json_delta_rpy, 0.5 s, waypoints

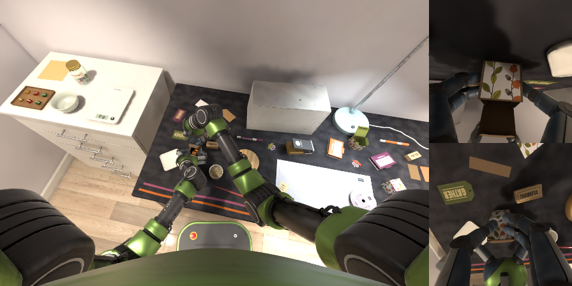R 525 86 94, 0 0 -100, -28 -96 0, 8, tips 0 -13 146, 12 12 147, -12 12 147. L 498 94 26, 71 -21 -67, 29 96 0, 49, tips 0 34 132, 12 -33 133, -12 -33 133. Base. Head 0 62. Camera 97 1 874, 47 0 -88, 0 -100 0

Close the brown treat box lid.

{"right": {"position": {"x": -26.0, "y": 6.8, "z": -25.8}, "rotation": {"roll": 0.0, "pitch": 0.1, "yaw": 0.0}, "grip": 0.07, "thumb": {"thumb_x": 0.0, "thumb_y": -0.3, "thumb_z": 0.1}, "index": {"index_x": 0.0, "index_y": 0.3, "index_z": 0.1}, "middle": {"middle_x": 0.0, "middle_y": -0.1, "middle_z": 0.0}}, "left": {"position": {"x": 0.1, "y": 0.0, "z": 0.0}, "grip": 0.27, "thumb": {"thumb_x": 0.0, "thumb_y": -5.5, "thumb_z": -1.6}, "index": {"index_x": 0.0, "index_y": 4.3, "index_z": -1.3}, "middle": {"middle_x": 0.0, "middle_y": 4.3, "middle_z": -1.3}}, "base": {"forward": -0.1, "left": 0.1, "turn_left": 0.0}}
